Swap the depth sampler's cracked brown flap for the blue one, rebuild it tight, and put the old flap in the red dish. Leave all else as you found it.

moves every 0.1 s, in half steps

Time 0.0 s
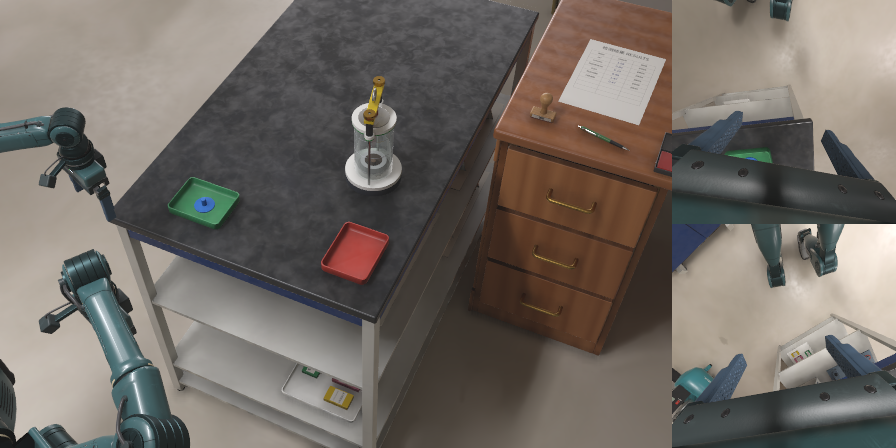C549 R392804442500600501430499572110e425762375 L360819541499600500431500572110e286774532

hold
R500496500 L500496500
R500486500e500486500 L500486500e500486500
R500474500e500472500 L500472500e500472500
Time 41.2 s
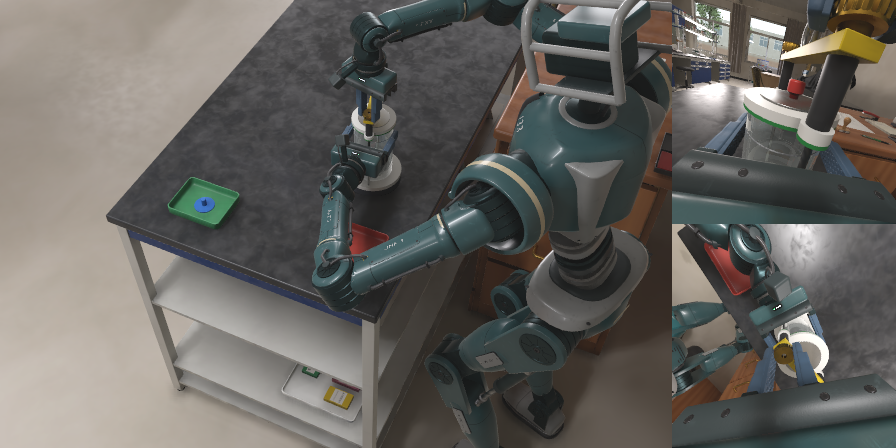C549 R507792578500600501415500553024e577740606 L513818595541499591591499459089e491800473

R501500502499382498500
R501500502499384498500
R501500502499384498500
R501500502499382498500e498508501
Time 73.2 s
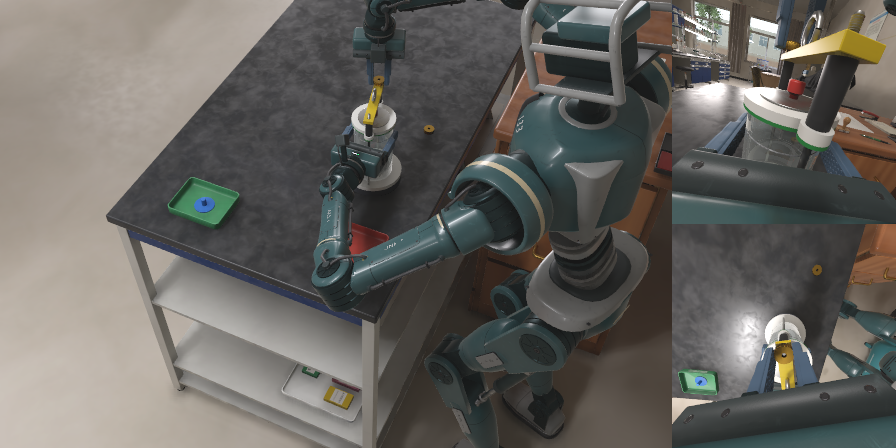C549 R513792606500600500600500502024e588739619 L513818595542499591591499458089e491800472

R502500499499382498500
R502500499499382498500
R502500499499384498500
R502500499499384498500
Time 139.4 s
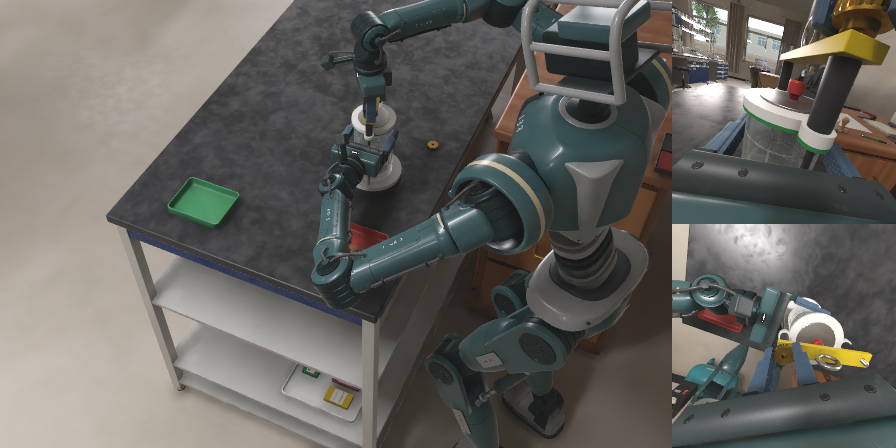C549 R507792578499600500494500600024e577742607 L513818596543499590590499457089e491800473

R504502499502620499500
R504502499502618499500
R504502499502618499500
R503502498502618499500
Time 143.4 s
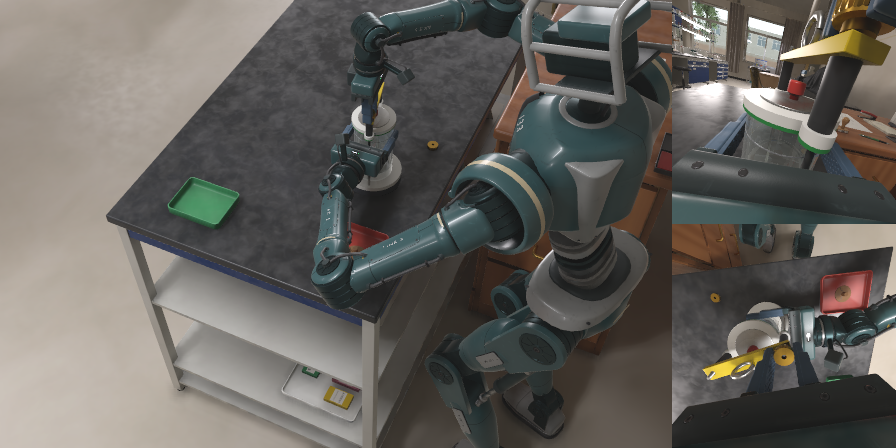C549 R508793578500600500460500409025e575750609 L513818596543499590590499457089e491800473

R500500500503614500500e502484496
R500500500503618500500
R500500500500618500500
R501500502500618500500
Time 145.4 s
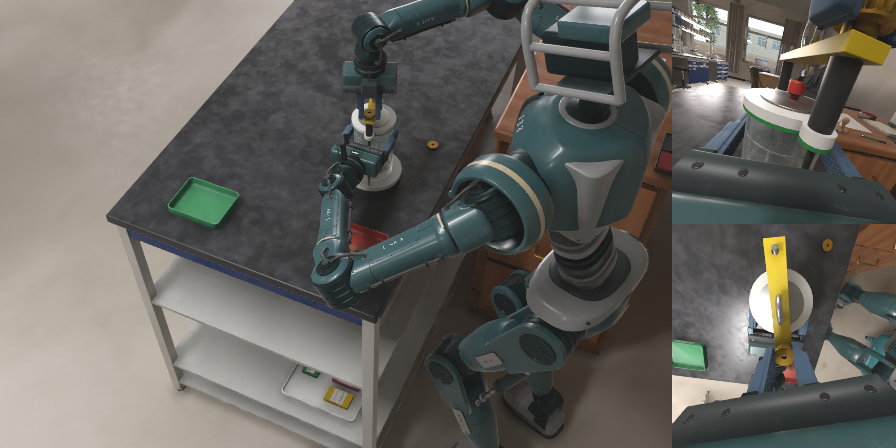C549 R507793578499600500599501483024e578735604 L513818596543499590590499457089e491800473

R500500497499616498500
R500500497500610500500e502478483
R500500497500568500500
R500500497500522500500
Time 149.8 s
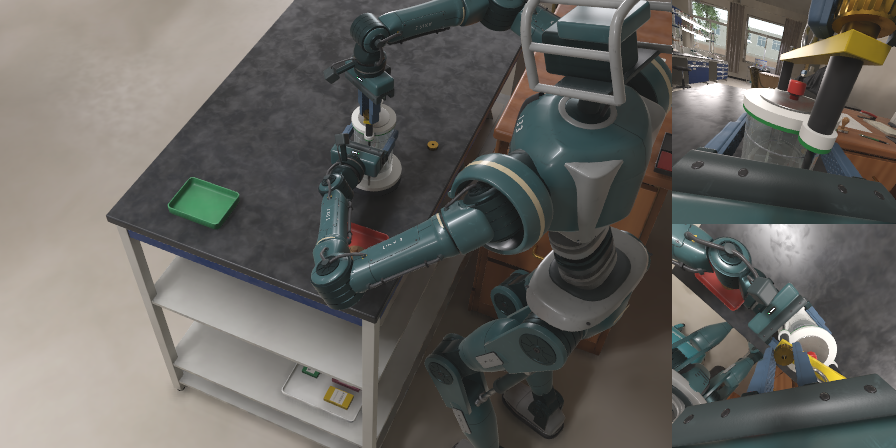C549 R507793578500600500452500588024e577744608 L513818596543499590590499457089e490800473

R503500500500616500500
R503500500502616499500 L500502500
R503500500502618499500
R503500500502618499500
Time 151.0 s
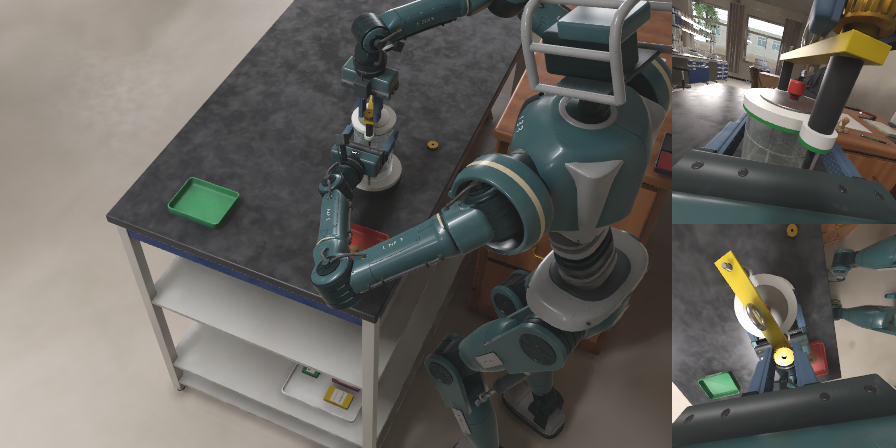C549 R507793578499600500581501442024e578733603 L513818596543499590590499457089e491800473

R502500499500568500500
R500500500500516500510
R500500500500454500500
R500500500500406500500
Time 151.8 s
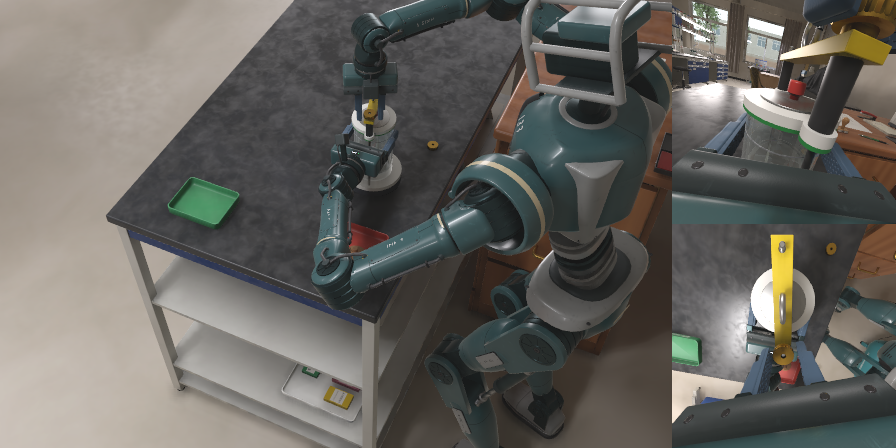C549 R508793578500600500599500512034e578737605 L513818596543499590590499457089e491800473

R500500500499384498500
R500500500499382498500
R500502500500382500500
R500500500500384500500
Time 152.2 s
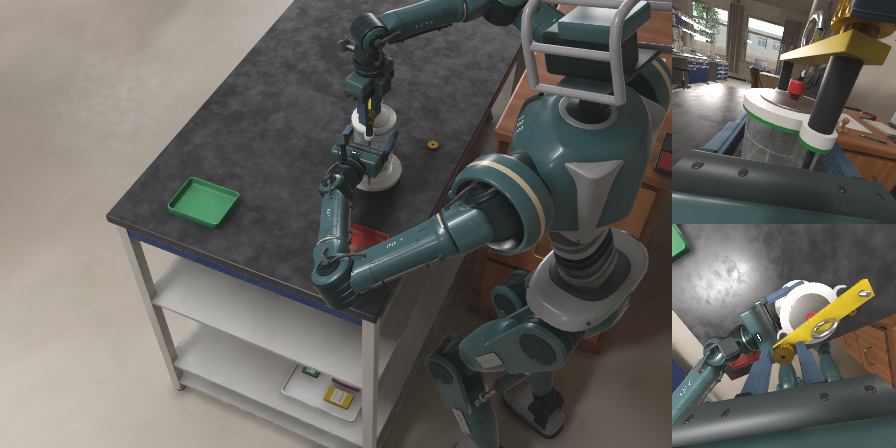C549 R508793578500600500552500585034e577741607 L513818596543499590590499457089e491800473

R500500500500384500500
R500500500498382501500
R500500500497382500500
R500502500499384498500
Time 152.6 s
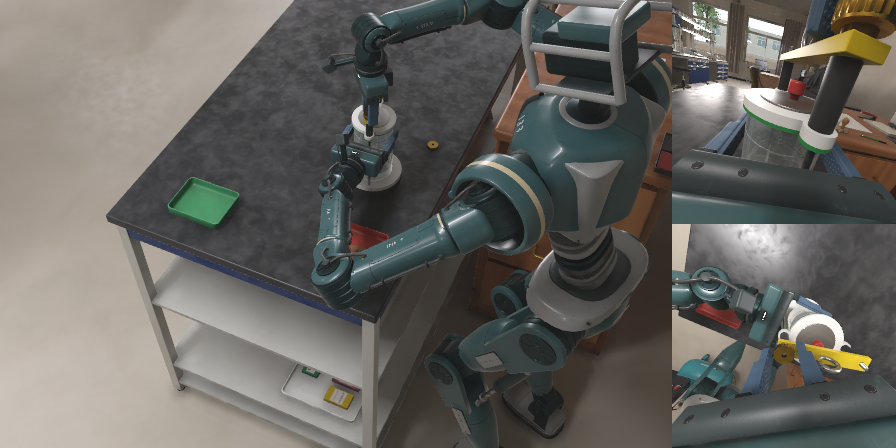C549 R508793578500600500466500594034e577744608 L513818596543498590590499457089e491800473

R500502500500384500500
R500500500500384500500
R498500501500384500500
R498500501500382500500
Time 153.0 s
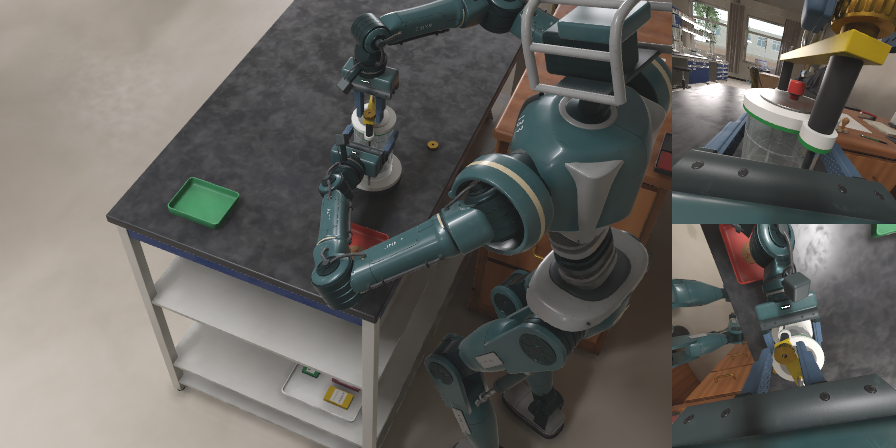C549 R508793578500600500406500533034e576747608 L513818596543499590590499457089e491800473

R500500500499382498500
R500500500499382498500
R499500498500384500500
R500500500500384500500
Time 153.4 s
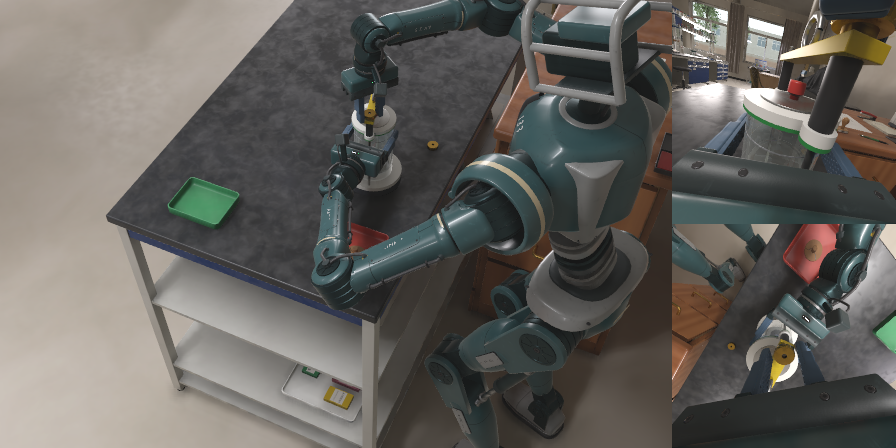C549 R507793578500600500415500447034e576749609 L513818596543498590590499457089e491800473

R500502500499382498500
R500502500499390498500
R500500500500432500500
hold
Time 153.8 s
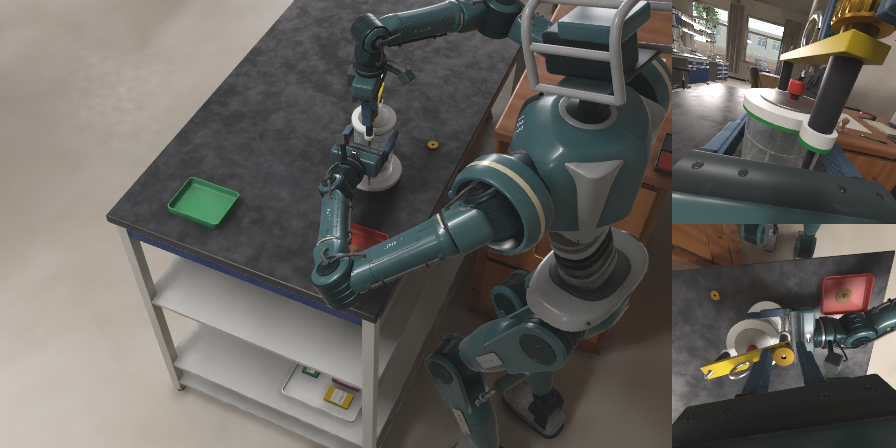C549 R508793578500600500474500404034e575750609 L513818596543498590590499457089e491800473

hold
hold
hold
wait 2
R500500500500500500482
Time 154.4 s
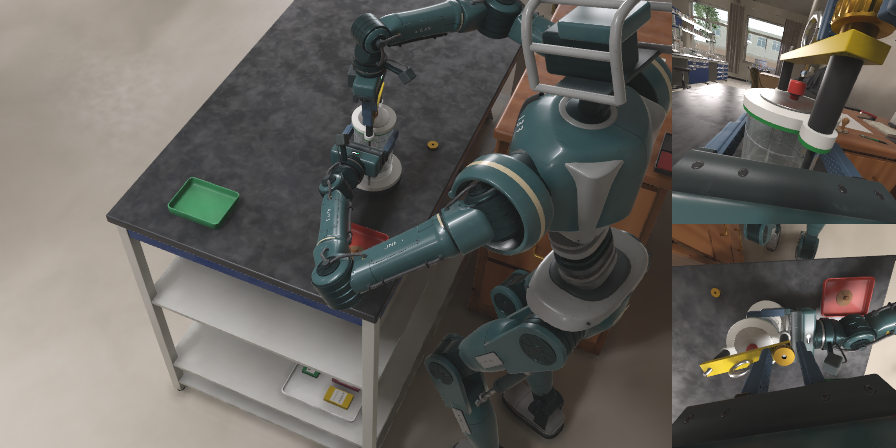C549 R508793578500600500474500403034e575750609 L513818596543498590590499457089e491800473

hold
hold
hold
hold
hold
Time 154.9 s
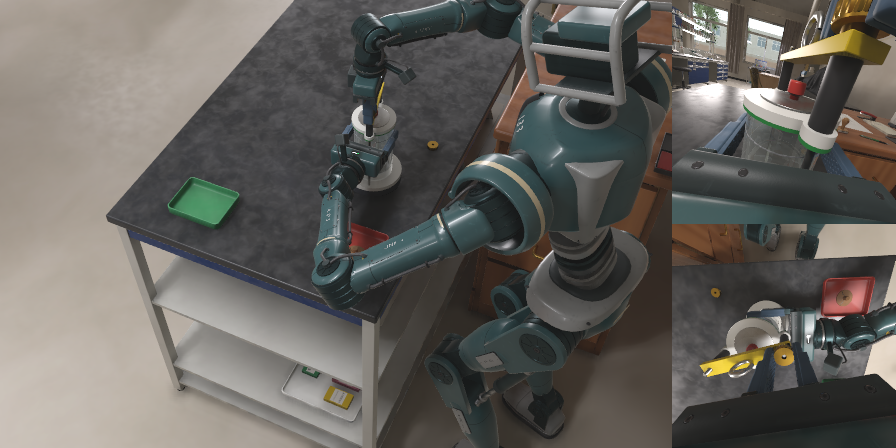C549 R508793578500600500474500403024e575750609 L513818596543498590590499457089e491800473

R500500500500522500500
R500500500500568500500e502488499
R500500500500604500500
R498500501500616500500
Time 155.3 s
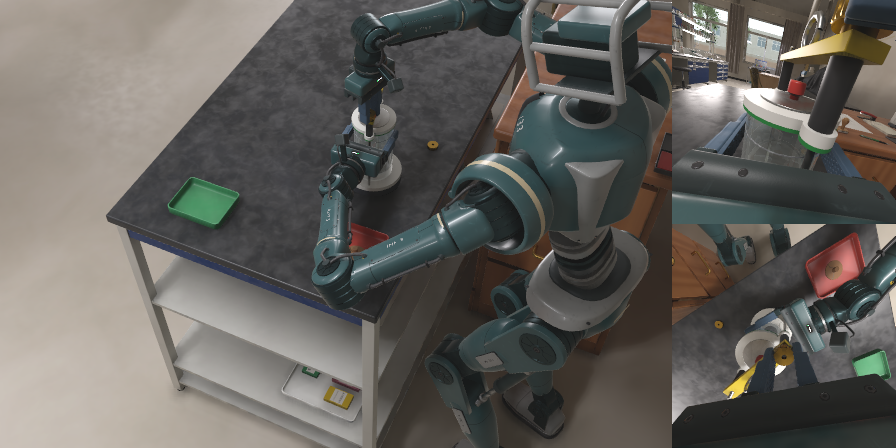C549 R508793578500600500426500432024e576749609 L513818596543498590590499457089e491800473

R498500501500618500500
R498500501501618502500
R501500502503616500500
R501500502502616499500
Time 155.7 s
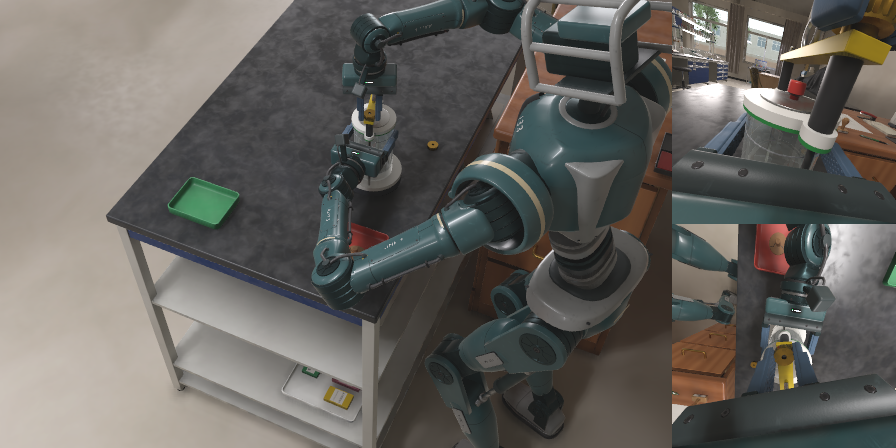C549 R507793578500600500401500515024e576747608 L513818596543498590590499457089e491800473

R501500502500618500500
R501500502500618500500
R501500502502616499500
R503500500502616499500
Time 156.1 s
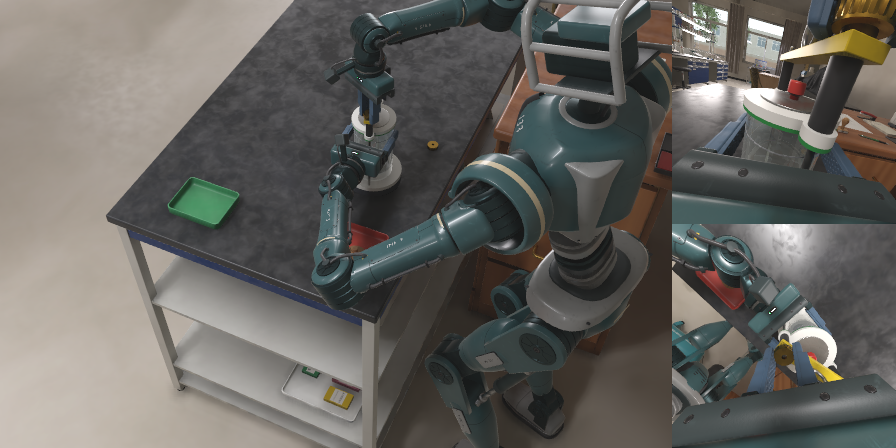C549 R507793578500600500450500587024e576745608 L513818596543498590590499457089e491800473

R503500500502618499500
R503500500502618499500e502482493
R503500500502616499500
R503500500502616499500
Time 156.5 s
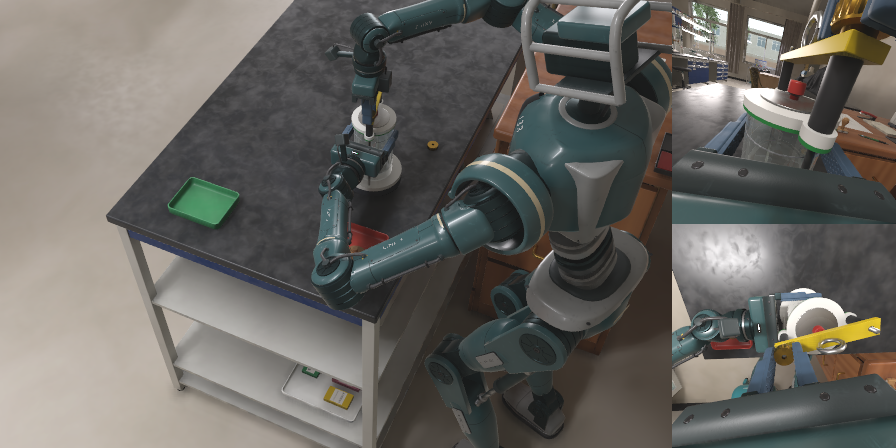C549 R507793578500600500537500593024e577742607 L513818596543498590590499457089e491800473

R503500500502616499500
R502500499502616499500
R502500499502618499500
R502500499502618499500
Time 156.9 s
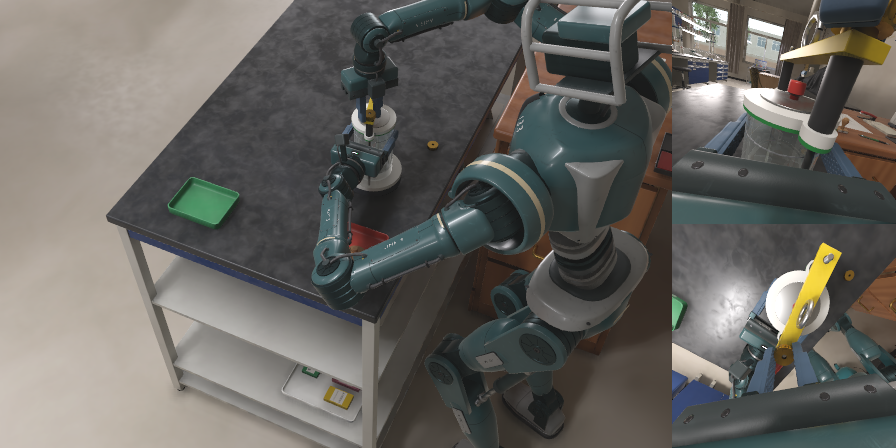C549 R507793578500600500596501529024e577739606 L513818596543498590590499457089e491800473

R502500499502616499500
R502500499502616499500e504476486
R502500499502618499500
R502500499502618499500
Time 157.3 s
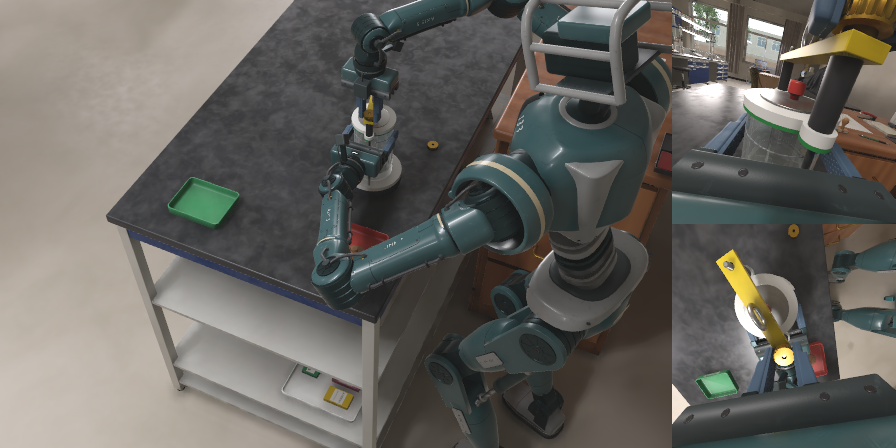C549 R508793578500600500583500444024e578734603 L513818596543498590590499457089e491800473

R502500499500594500500
R499500498500548500500
R499500498500490500510
R499500498500430500500
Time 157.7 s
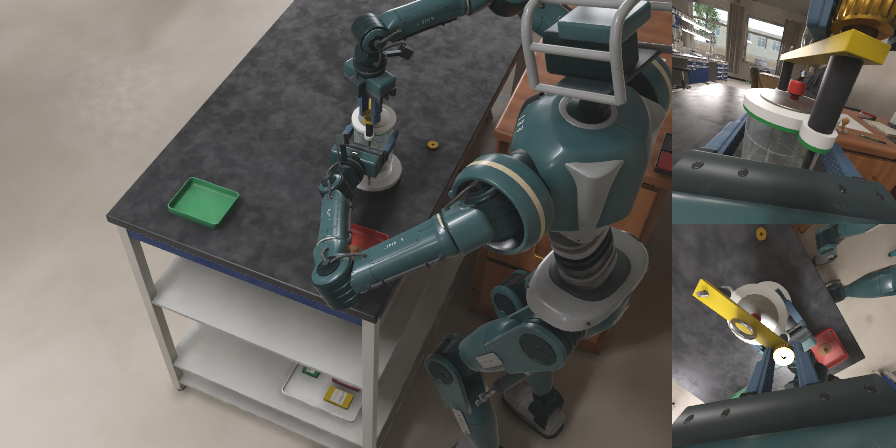C549 R508793578500600500571500430031e578733602 L513818596543498590590499457089e491800473

R500500500500394500500
R501500502499384498500
R501500502499384498500
R498500501498384501500
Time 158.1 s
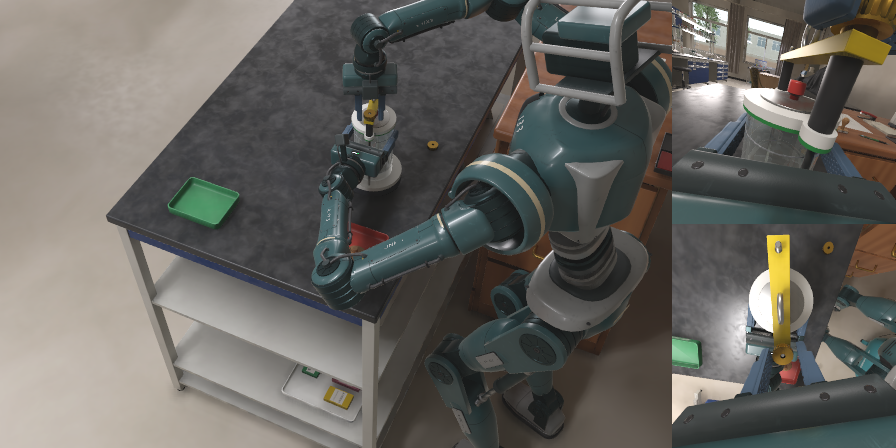C549 R508793578500600500600500510034e578737605 L513818596543498590590499457089e491800473

R498500501498382501500
R500502500500382500500
R500500500500384500500
R500500500500384500500
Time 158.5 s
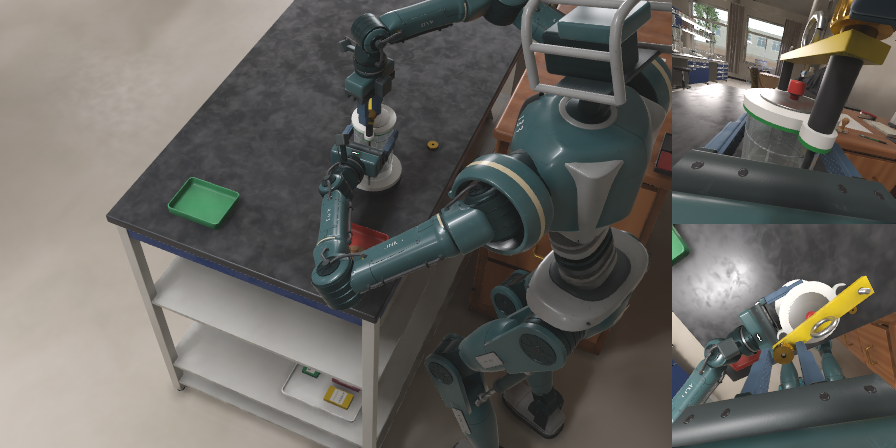C549 R508793578500600500554500584034e577740607 L513818596543498590590499457089e491800473

R498500501500384500500
R498502501499382498500
R500500500499382498500
R500500497498384501500
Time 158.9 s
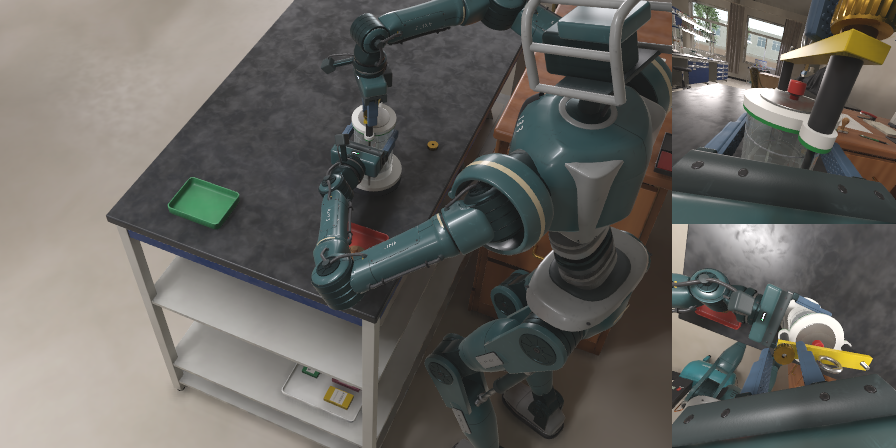C549 R508793578500600500468500595034e576744607 L513818596543498590590499457089e491800473

R500500500498384501500
R500500503500382500500
R498502501500382500500
R500500500500384500500
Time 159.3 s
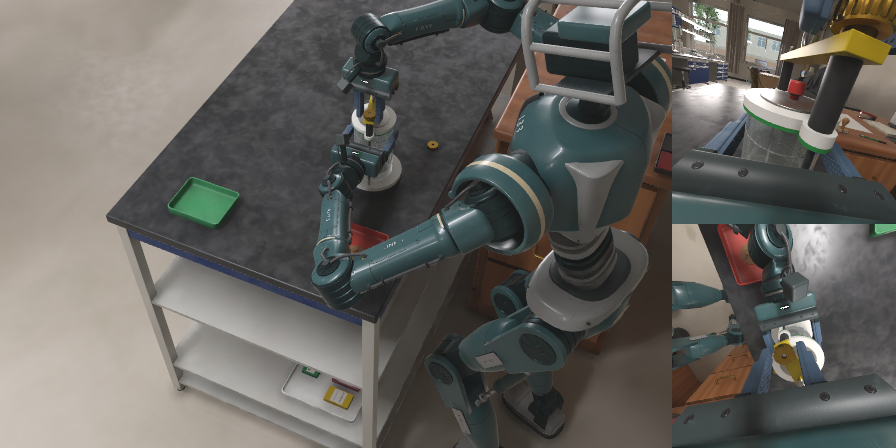C549 R507793578499600500406499534034e576747608 L513818596543498590590499457089e491800473

R500500500499384498500
R500500500499384498500
R500502500500382500500
R500500500500382500500
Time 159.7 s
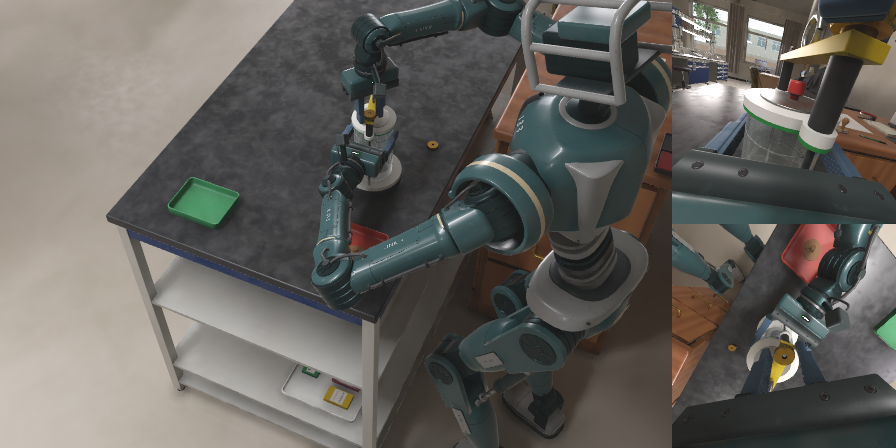C549 R508793578499600500414500448034e576749609 L513818596543498590590499457089e491800473

R500500500500384500500
R500502500499384498500
R500500500499406498500
R499500498500452500500
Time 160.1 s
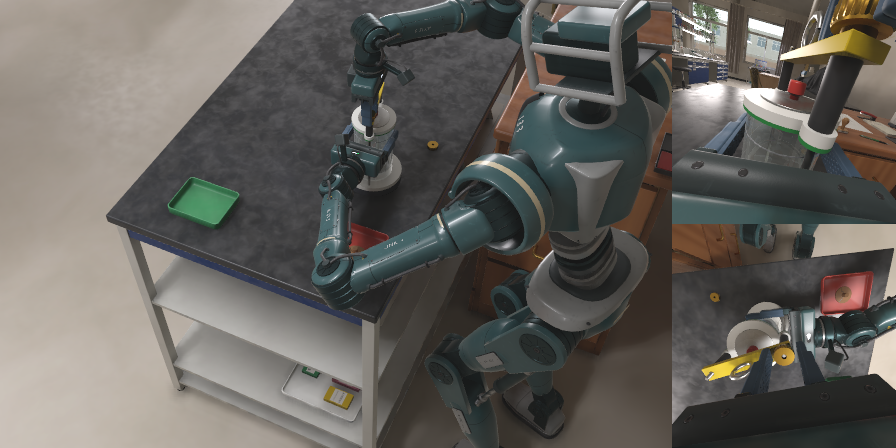C549 R508793578500600500473500404034e575750609 L513818596543498590590499457089e491800473

R500500500500510500482
R500500500500568500500
R498500501501604502500
R498500501501616502500e500484497
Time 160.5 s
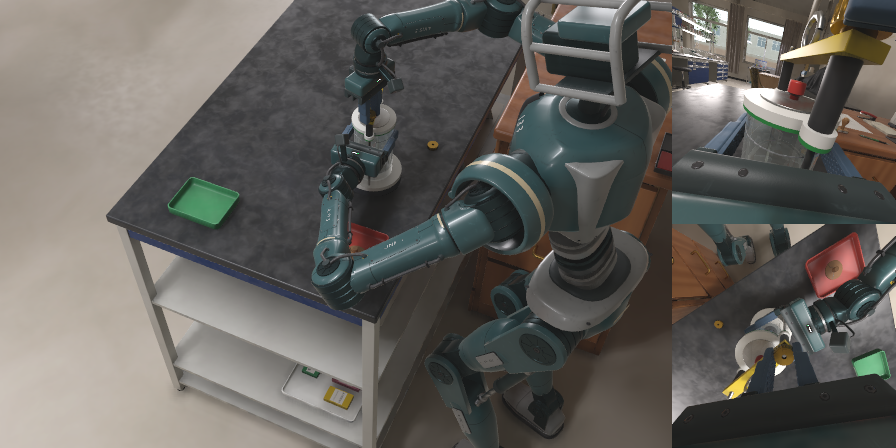C549 R508793578500600500426500432024e575750609 L513818596543498590590499457089e491800473

R500500500500618500500
R500500500500618500500
R501500502500616500500
R501500502500616500500
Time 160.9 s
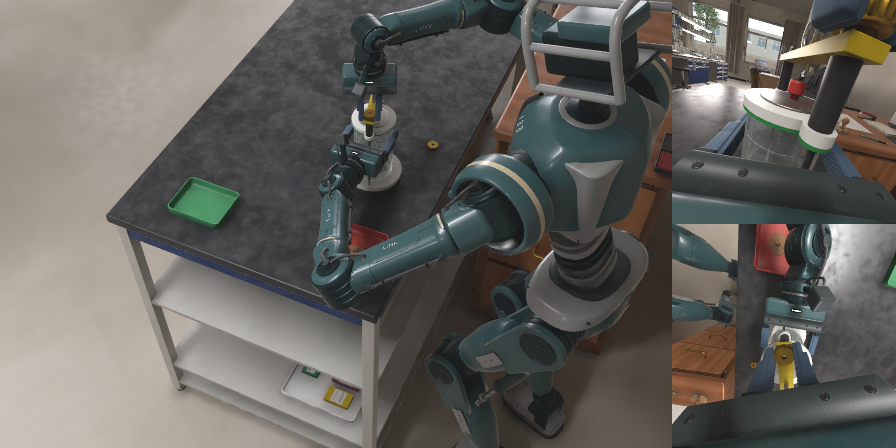C549 R507793578500600500401500515024e576747608 L513818596543498590590499457089e491800473

R501500502502618499500
R501500502502618499500
R501500502502616499500
R503500500502616499500
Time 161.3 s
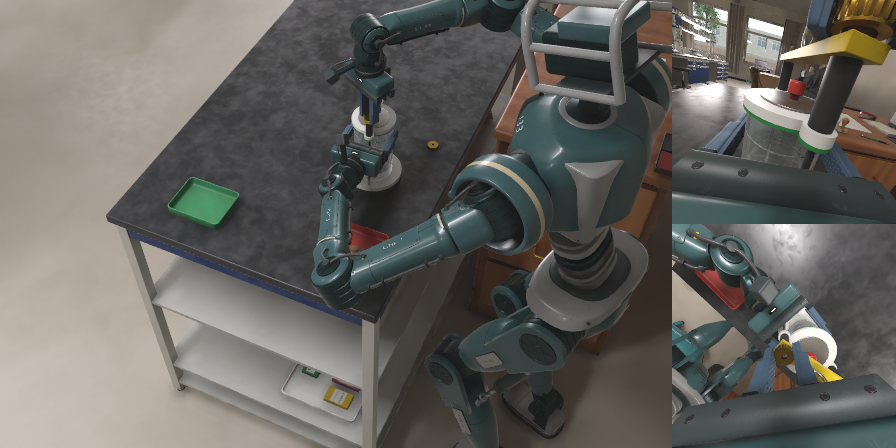C549 R507793578500600500450500587024e576745608 L513818596543498590590499457089e491800473

R503500500503618500500
R503500500503618500500
R503500500502618499500e502482493
R503500500502616499500
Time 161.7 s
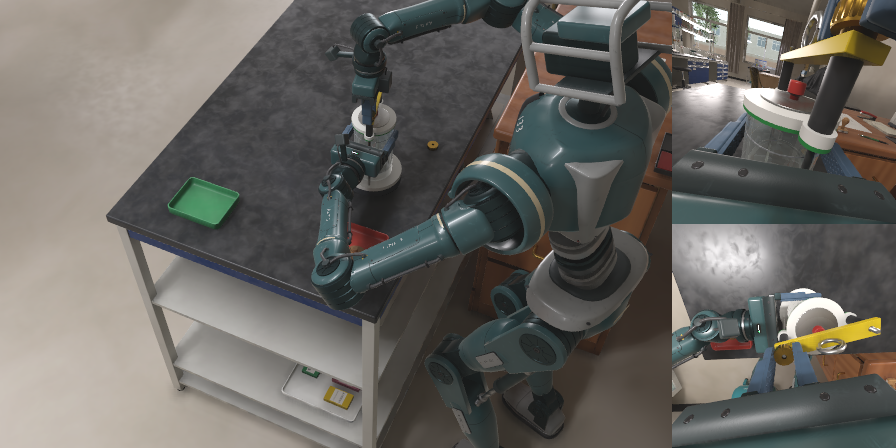C549 R507793578500600500537500593024e577742607 L513818596543498590590499457089e491800473

R503500500502616499500
R502500499502618499500
R502500499502618499500
R502500499502616499500
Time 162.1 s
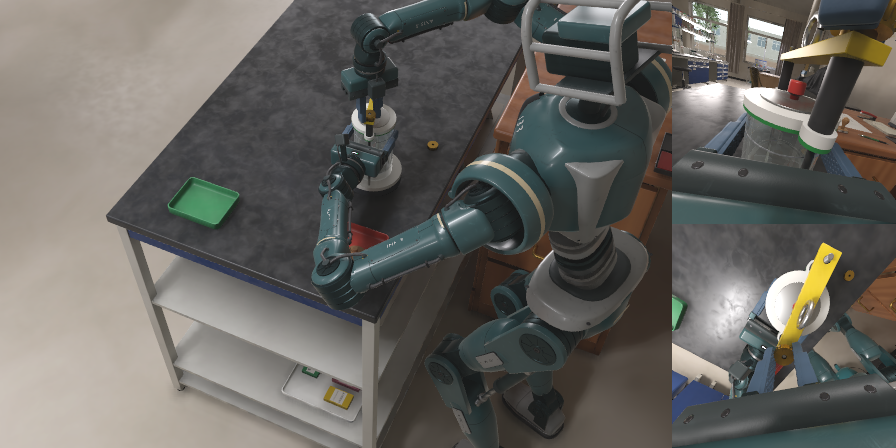C549 R507793578500600500596500529024e577739606 L513818596543499590590499457089e491800473

R502500499502616499500
R502500499500618500500
R502500499500618500500e504474486
R502500499500618500500
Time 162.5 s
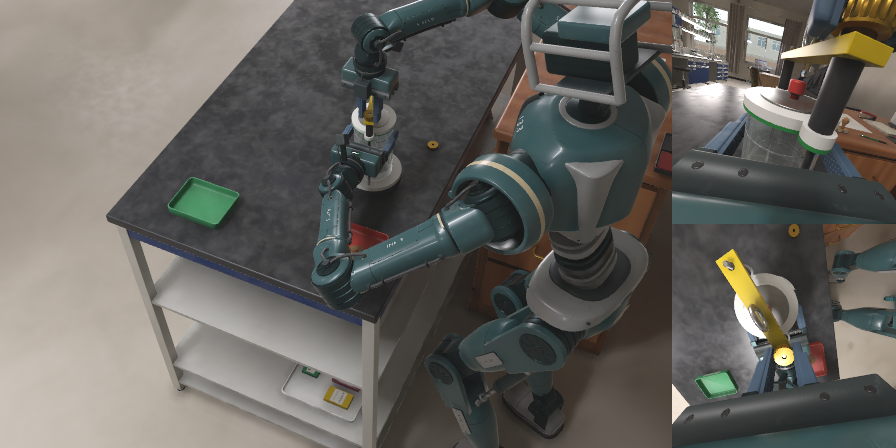C549 R508793578500600500583500444024e578735604 L513818596543498590590499457089e491800473

R502500499500594500500
R500500500500548500500
hold
hold
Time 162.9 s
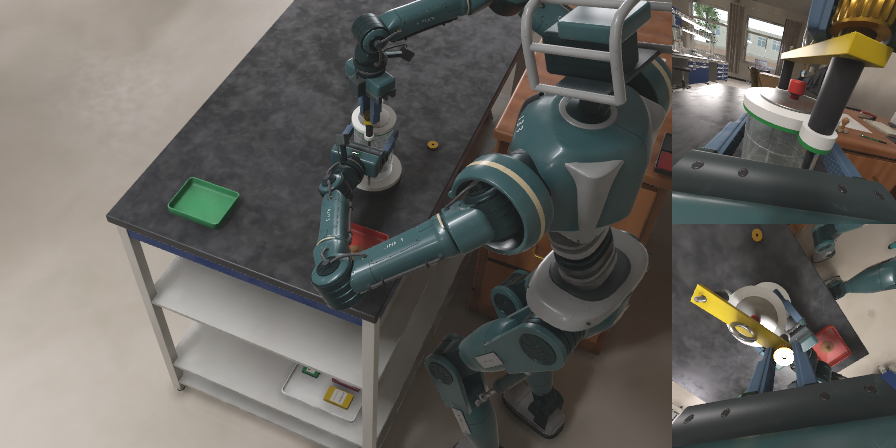C549 R508793578500600500561500421024e579732602 L513818596543498590590499457089e491800473

R500500500500452500510
R500500500500402500500
R500500500500386500500
R500500500500384500500
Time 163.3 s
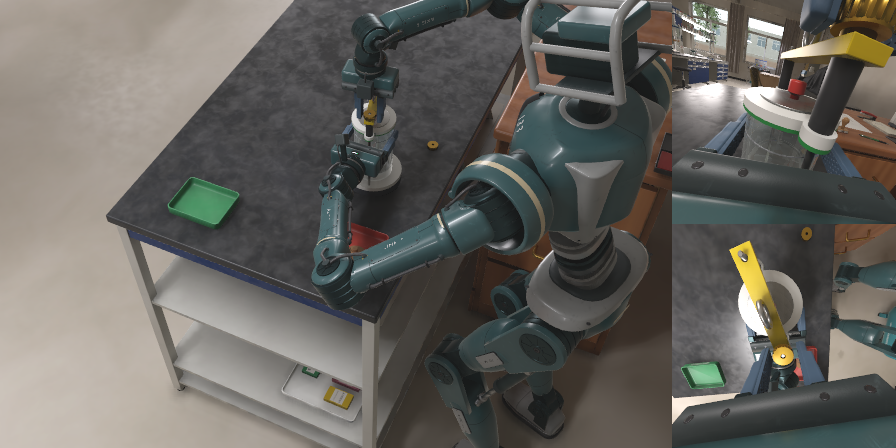C549 R508793578500600500598500479034e578735604 L513818596543499590590499457089e491800473

R500500500500382500500
R498500501500384500500
R498502501499384498500
R500500500500382500500
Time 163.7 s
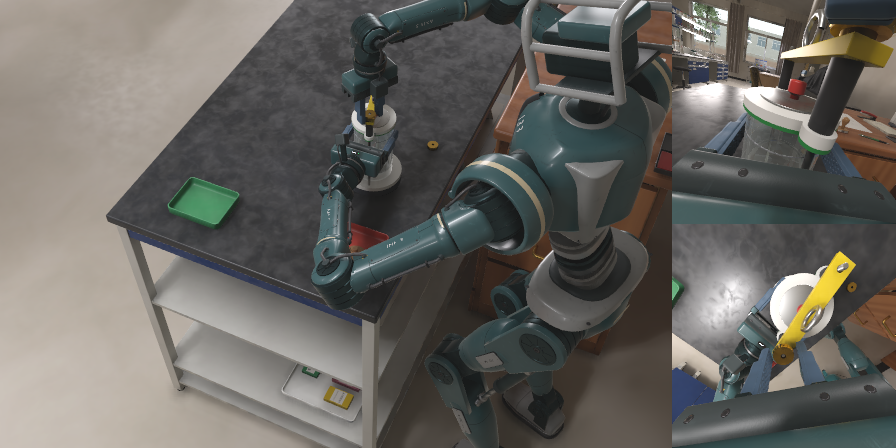C549 R508793578500600500578500563034e577739606 L513818596543499590590499457089e491800473

R500500500500382500500
R500500500500384500500
R499502498499384498500
R500500500499392498500
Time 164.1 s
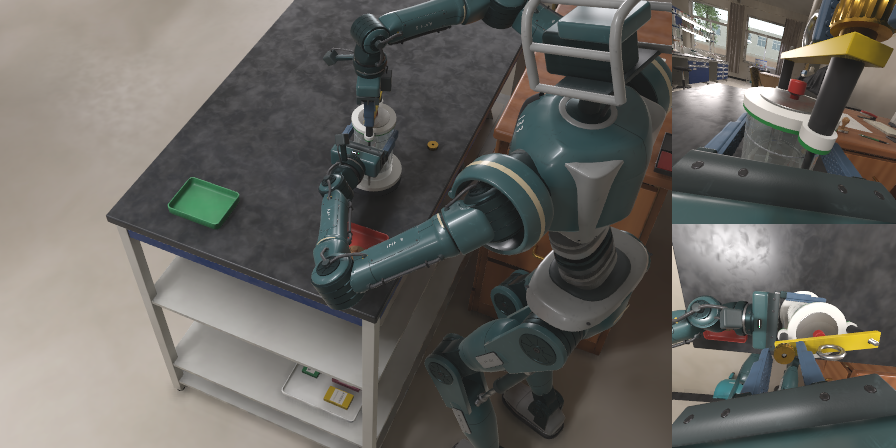C549 R508793578500600500500500600034e577743607 L513818596543499590590499457089e491800473

R500500500500432500500
R498502501500484500482
R498502501500546500500
R500500500500594500500
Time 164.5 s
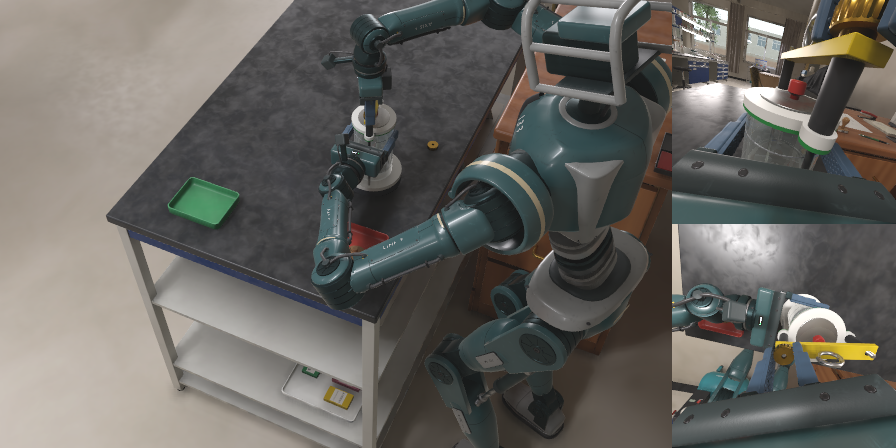C549 R507793578500600500506500600025e576743607 L513818596543499590590499457089e491800473

R500500500501614502500
R500500500501618502500
R500500500500620500500
R500500500500620500500e504478492
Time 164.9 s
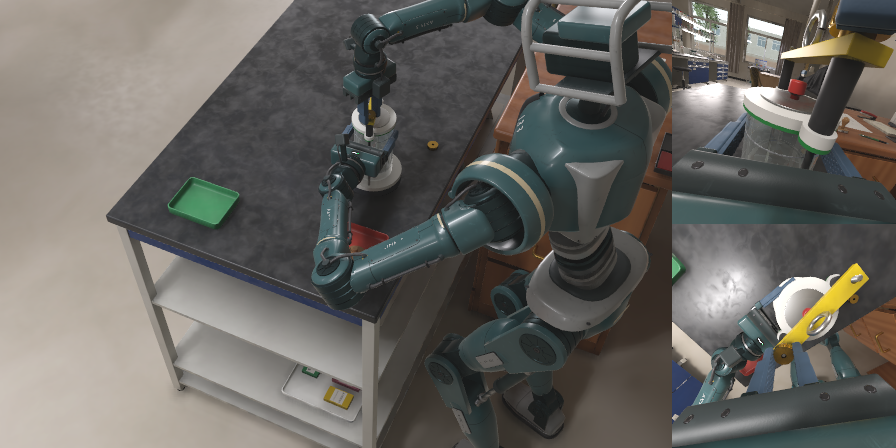C549 R507793578500600500581500558025e577741607 L513818596543499590590499457089e491800473

R500500500500618500500
R501500502502620499500
R500500503502620499500
R501500502502620499500
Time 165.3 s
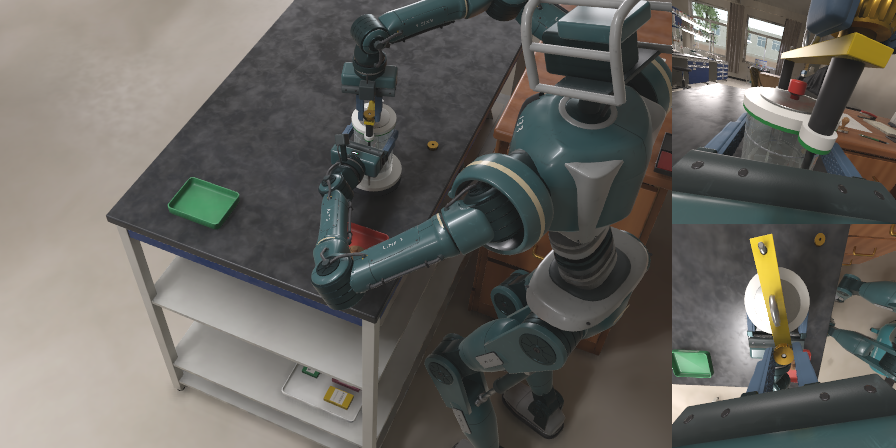C549 R507794578500600500596500473025e578736605 L513818596543499590590499457089e491800473

R501500502500620500500
R501500502500612500500
R503500500500568500500
R502500499500524500500
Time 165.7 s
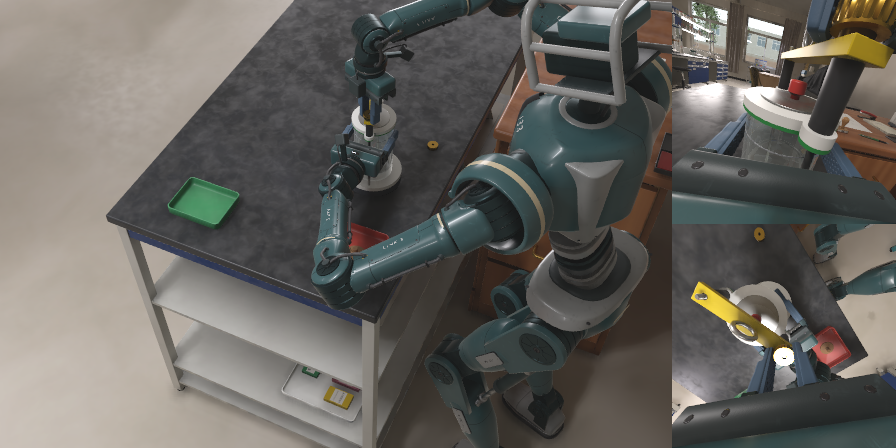C549 R507794578499600500562501422024e578733603 L513818596543499590590499457089e491800473

hold
hold
R502500499499502498512
hold
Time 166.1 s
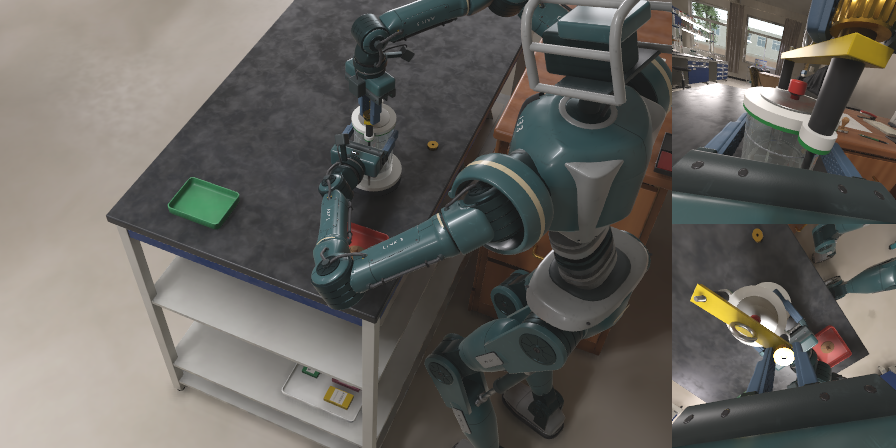C549 R508793578500600500561500421030e578733603 L513818596543499590590499457089e491800473

hold
R498500501500502500500
hold
R500492500
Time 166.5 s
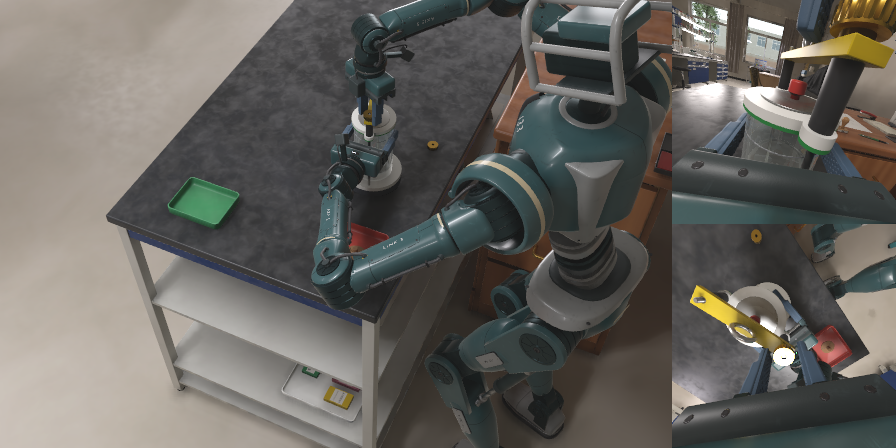C549 R508793578500600500560500420036e578733603 L513818596543499590590499457089e491800473

R500482500
R501466502500498500500
R505456506500494500500
R519458521500480500500
